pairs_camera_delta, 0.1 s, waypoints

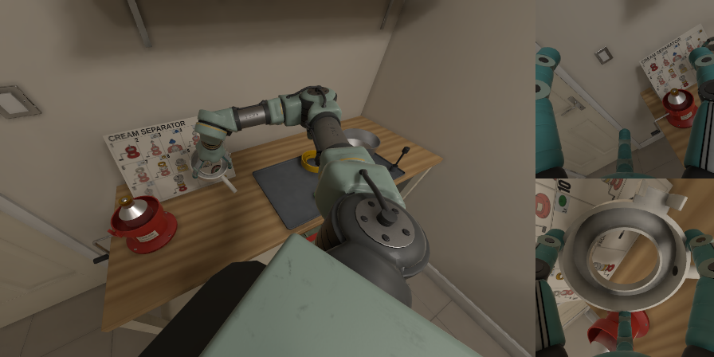R -221 -64 682, -32 32 89, 39 90 -18, 135, tips 0 -76 148, 65 38 148, -66 38 148. L -442 48 89, -26 -62 74, 96 -21 17, 142, tips 0 82 147, 71 -41 147, -71 -41 147. Base. Head -52 45. Camera 616, 0 -70 -71

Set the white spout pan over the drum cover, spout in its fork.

R: position x=-56 y=+12 z=-49 rotation rx=-9.6 ry=+4.6 rz=+14.5 grip=-15 thumb thumb_x=+0 thumb_y=+24 thumb_z=+3 index index_x=-32 index_y=-19 index_z=+3 middle middle_x=+32 middle_y=-19 middle_z=+4 | L: position x=+0 y=+0 z=+0 rotation rx=+0.1 ry=+0.0 rz=+0.0 | base forward=+0 left=+0 turn_left=+0.0 | head pan=+0.1 tilt=+0.0
